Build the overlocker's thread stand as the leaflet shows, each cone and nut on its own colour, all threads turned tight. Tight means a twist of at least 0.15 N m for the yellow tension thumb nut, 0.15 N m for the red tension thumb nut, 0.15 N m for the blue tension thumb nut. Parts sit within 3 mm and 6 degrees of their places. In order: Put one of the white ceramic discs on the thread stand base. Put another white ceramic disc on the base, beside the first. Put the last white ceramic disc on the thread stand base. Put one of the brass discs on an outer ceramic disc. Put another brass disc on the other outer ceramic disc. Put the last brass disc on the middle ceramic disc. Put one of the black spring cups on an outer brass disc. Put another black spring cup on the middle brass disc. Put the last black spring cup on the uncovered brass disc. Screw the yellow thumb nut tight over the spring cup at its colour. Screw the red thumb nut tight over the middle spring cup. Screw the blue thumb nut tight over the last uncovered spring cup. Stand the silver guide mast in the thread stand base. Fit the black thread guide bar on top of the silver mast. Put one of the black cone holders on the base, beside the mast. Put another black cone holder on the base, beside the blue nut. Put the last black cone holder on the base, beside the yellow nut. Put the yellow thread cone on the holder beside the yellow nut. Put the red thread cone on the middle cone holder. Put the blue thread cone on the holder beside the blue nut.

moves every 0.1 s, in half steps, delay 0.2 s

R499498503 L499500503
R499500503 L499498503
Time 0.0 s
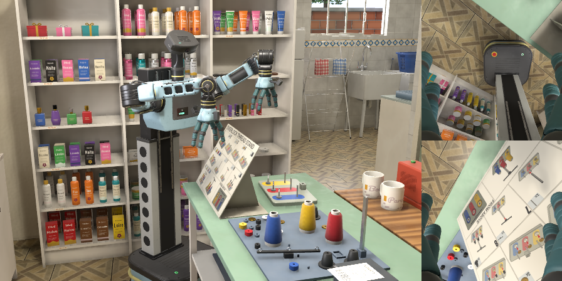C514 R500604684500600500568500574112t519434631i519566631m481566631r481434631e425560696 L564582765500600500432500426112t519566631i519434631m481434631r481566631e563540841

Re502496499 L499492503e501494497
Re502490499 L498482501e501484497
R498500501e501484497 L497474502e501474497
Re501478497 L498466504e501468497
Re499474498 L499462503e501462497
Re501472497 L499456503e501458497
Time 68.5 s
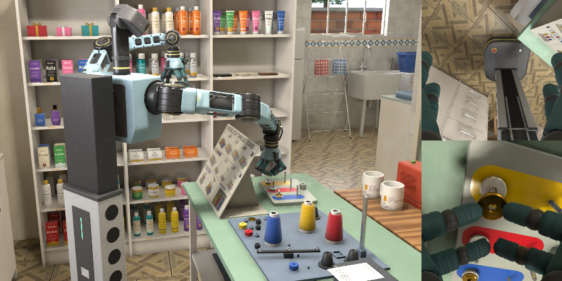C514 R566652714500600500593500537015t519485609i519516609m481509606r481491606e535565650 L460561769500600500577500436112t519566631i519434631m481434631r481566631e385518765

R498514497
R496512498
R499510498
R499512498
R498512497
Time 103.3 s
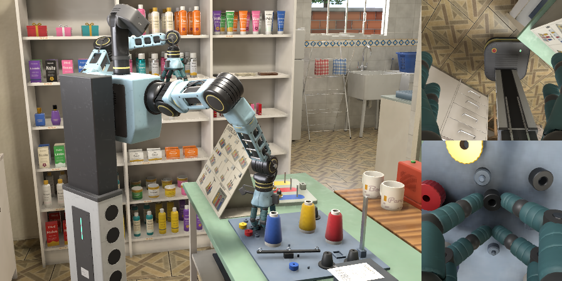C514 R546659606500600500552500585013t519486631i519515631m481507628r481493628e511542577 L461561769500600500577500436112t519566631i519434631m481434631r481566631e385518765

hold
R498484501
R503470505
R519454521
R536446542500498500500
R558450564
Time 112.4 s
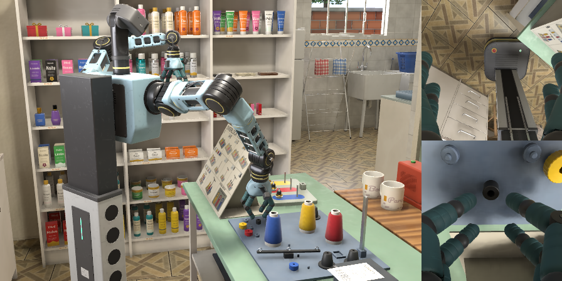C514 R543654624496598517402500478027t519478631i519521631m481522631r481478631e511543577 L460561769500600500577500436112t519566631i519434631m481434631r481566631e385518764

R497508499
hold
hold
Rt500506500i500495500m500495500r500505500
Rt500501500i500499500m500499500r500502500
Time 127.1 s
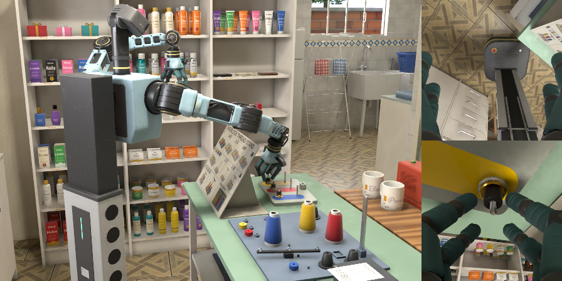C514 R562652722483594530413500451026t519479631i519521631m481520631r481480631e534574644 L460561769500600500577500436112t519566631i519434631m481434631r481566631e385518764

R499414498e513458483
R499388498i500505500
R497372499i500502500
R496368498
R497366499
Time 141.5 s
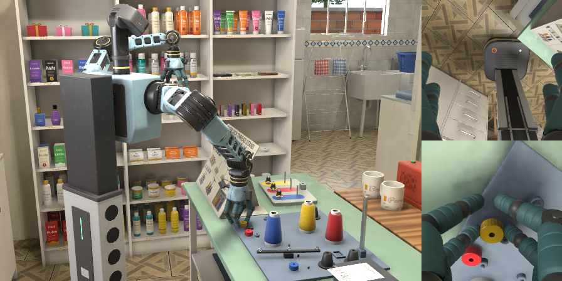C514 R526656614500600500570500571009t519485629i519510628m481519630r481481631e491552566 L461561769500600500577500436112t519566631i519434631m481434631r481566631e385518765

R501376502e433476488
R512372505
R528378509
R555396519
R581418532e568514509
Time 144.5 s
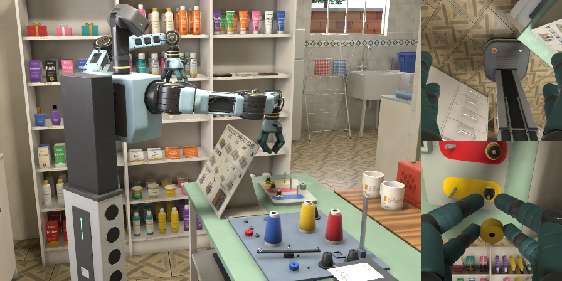C514 R565623712499600499404499472009t519485629i519510628m481519630r481481631e537562641 L460561770500600500577500436112t519566631i519434631m481434631r481566631e385518765

R499574498
R498542497
hold
R499502498502500499500
R499498498
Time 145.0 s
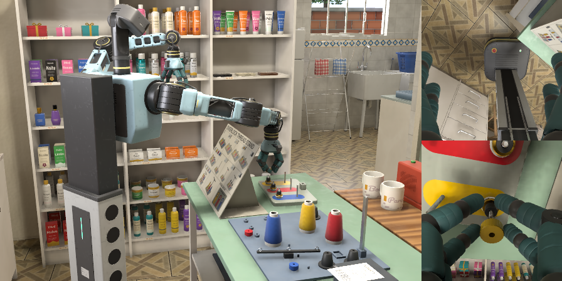C514 R565643714499600499405499470009t519485629i519510628m481519630r481481631e535570647 L460561769500600500577500436112t519566631i519434631m481434631r481566631e385518765

hold
hold
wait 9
R498500497
R500504496
R500508496
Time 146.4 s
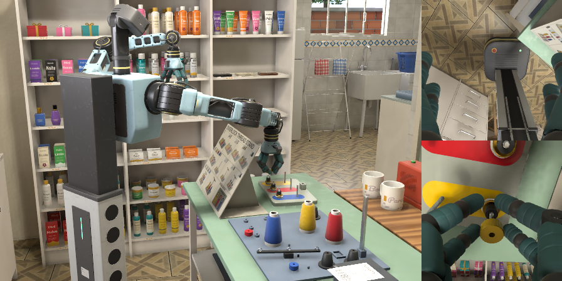C514 R565644714500600500405500470009t519485629i519510628m481519630r481481631e535570646 L460561769500600500577500436112t519566631i519434631m481434631r481566631e385518765

R499510498
R497510499
R497510499
R497510499
R496510498
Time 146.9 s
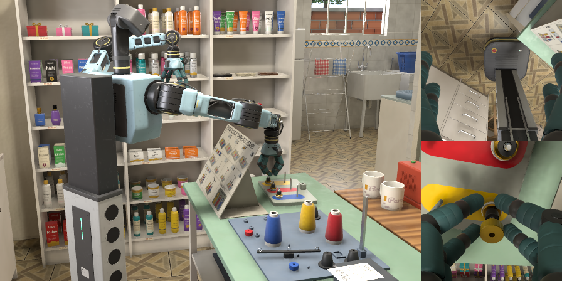C514 R566646714500600500405500470009t519485629i519510628m481519630r481481631e535571646 L460561769500600500577500436112t519566631i519434631m481434631r481566631e385518765

R496510498
R499510498
hold
hold
hold
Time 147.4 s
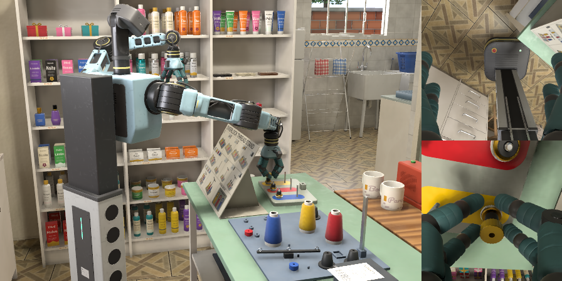C514 R566649714500600500405500470009t519485629i519510628m481519630r481481630e534572647 L460561769500600500577500436112t519566631i519434631m481434631r481566631e385518765

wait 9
R494500497500524500500
R489500497500552500500t500499500i500501500m500492498r500507498
R484500496500588500500t500500501r500508498
R478500499500614500500t500501500i500501500m500491498e501500497
R477500504500630500500t500501500i500499500e499500503
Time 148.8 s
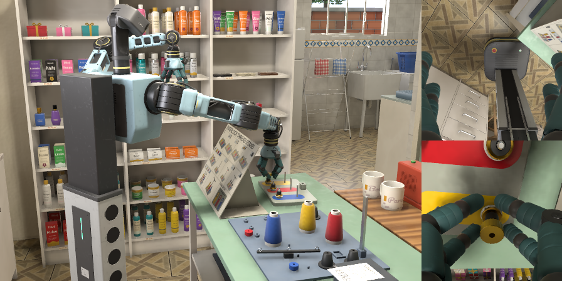C514 R565649714500600500401500483009t519485629i519510628m481519630r481481630e534572647 L460561769500600500577500436112t519566631i519434631m481434631r481566631e385518765

R477500509500634500500i500499500e498502508
R481500511500634500500e496506514
R483500514500636500500e495510519
R488502519501636502500m500491497e492508523
R493502520501636502500
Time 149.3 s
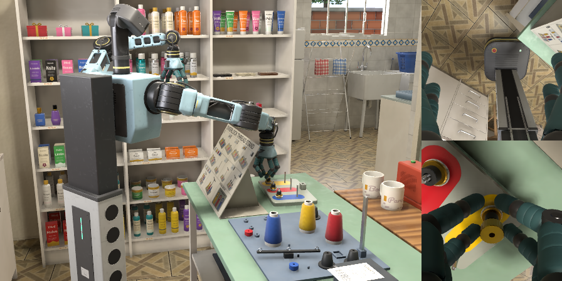C514 R561649715501600500431500572008t519486629i519510628m481519631r481481631e534572646 L460561769500600500577500436112t519566631i519434631m481434631r481566631e385518765

R498500520501636502500
R502500520500636500500
R507500519500636500500
R512500516500636500500e486502529
R514500513502636499500e489502529
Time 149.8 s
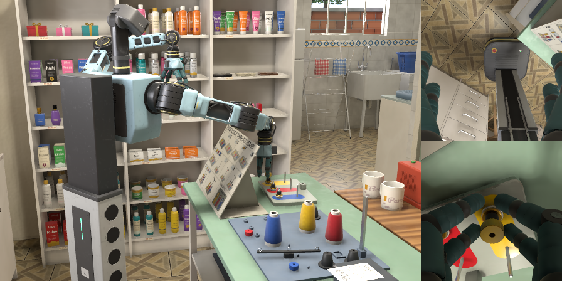C514 R559649720500600500520500598008t519486629i519510628m481519631r481481630e532574651 L460561769500600500577500436112t519566631i519434631m481434631r481566631e385518765

R517500509502636499500e490502527
R519500505502636499500e488504523
R521500500502634499500e490506519
R520500495502634499500e493504516
R520500491502636499500e496502509
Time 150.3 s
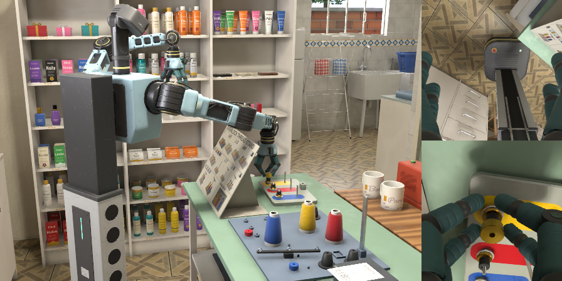C514 R563649723500600500596500528008t519486629i519510628m481519630r481481631e530575657 L460561770500600500577500436112t519566631i519434631m481434631r481566631e385518765

R517502486500636500500
R515502482500636500500
R511500480500636500500
R508500477499632498500
R502500480499612498500
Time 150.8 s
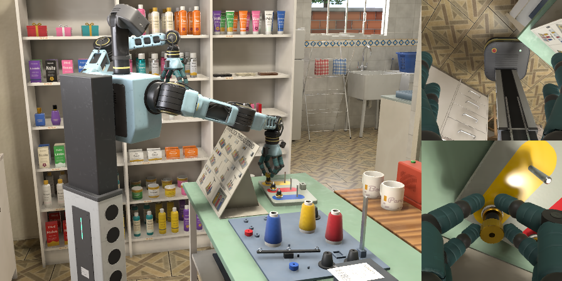C514 R567649722499600500571500429008t519486629i519510628m481519630r481481631e529575658 L460561769500600500577500436112t519566631i519434631m481434631r481566631e385518765

R500500484499584498500e505498488
R498500489500550500500
hold
hold
hold
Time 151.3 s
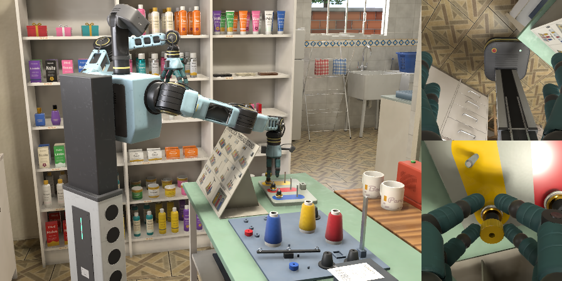C514 R569649718500600500488500401008t519486629i519510628m481519630r481481631e531576654 L460561769500600500577500436112t519566631i519434631m481434631r481566631e385518765

hold
Rt500499500i500502500m500493498r500507498
Rt500495501i500507502m500498499r500502499
Rt500491501i500512502m500503500r500497500
Rt500491502i500512503m500505501r500495501
Rt500494501m500505501r500495501
Ri500505501
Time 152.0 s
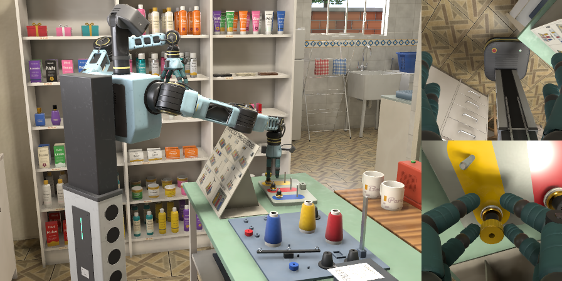C514 R569649718499600500485500401022t519479630i519518630m481521630r481479631e531576654 L460561769500600500577500436112t519566631i519434631m481434631r481566631e385518765

R496498500502486499500m500501500r500499500
R493498504502464499500
R491498508500432500500
R486498512500400500500
R484498512500378500500
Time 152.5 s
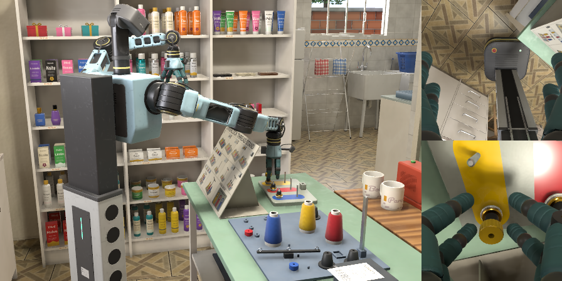C514 R569649718500600500494500400033t519475631i519524631m481524631r481476631e531576653 L460561769500600500577500436112t519566631i519434631m481434631r481566631e385518765

R481498507502370499500
R481498499502366499500e504496495
R484498493500366500500e505492493
R488498491500366500500e506492494
R490498490500366500500
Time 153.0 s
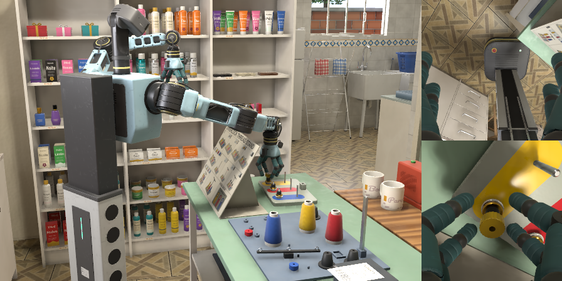C514 R565649720500600500582500443033t519475631i519525631m481524631r481476631e531576654 L460561770500600500577500436112t519566631i519434631m481434631r481566631e385518765

R496498489500366500500
R499498487500366500500
R503498489500366500500
R507500492500366500500
R510500497500366500500e497492515
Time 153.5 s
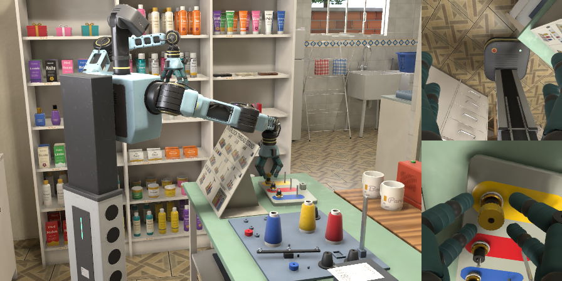C514 R564649718500600500589500545033t519475631i519525631m481524631r481476631e532575651 L460561769500600500577500436112t519566631i519434631m481434631r481566631e385518765

R511498503500366500500
R511496507499366498500
R509498511499364498500
R505498516499364498500
R501498518500366500500
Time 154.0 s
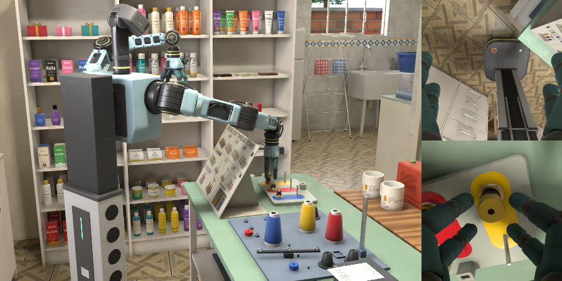C514 R567649719500600500504500600033t519475631i519525631m481524631r481476631e532574653 L460561769500600500577500436112t519566631i519434631m481434631r481566631e385518765

R494498517500366500500
R486498515500366500500e491496517
R480498509501366497500e501494506
R477498504502366499500e503494498
R478498501500378500500t500505500i500494500m500495500r500505500
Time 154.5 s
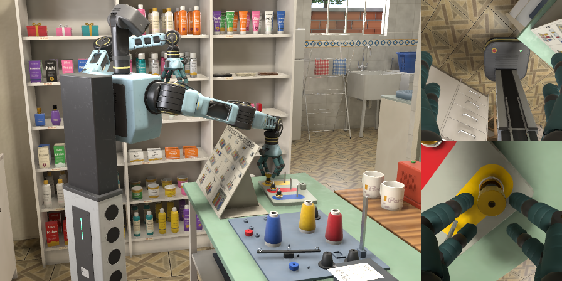C514 R567649723500600500414500552033t519475631i519525631m481524631r481476631e530574658 L460561770500600500577500436112t519566631i519434631m481434631r481566631e385518765

R483498498500400500500
R487498498500432500500t500505500m500495500r500505500
R494498497500466500500t500505500i500495500m500495500r500505500
Rt500502499i500495498m500497499r500504499
Rt500505498i500490496m500493497r500508497
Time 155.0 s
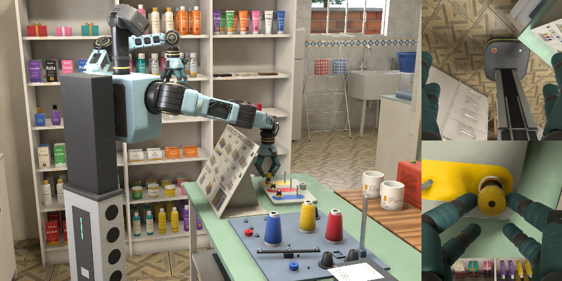C514 R563649723500600500403500475025t519480631i519521632m481519631r481481631e531573657 L460561769500600500577500436112t519566631i519434631m481434631r481566631e385518765

Rt500506498i500488496m500493497r500508497
Rt500507498m500493498r500507498
hold
hold
R498498497
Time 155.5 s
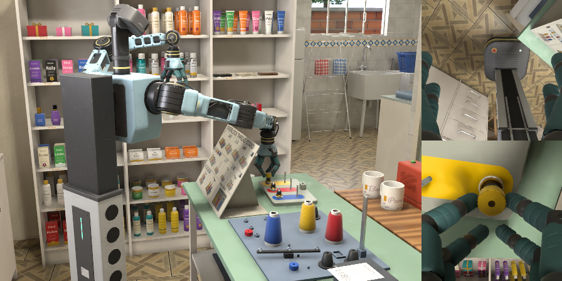C514 R563649723500600500404500473022t519481631i519519631m481511628r481490628e531573656 L460561770500600500577500436112t519566631i519434631m481434631r481566631e385518765

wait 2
R502496496500524500500
R507494496500550500500
R511494496500586500500
R515494494500612500500
R517496490500630500500e495498512
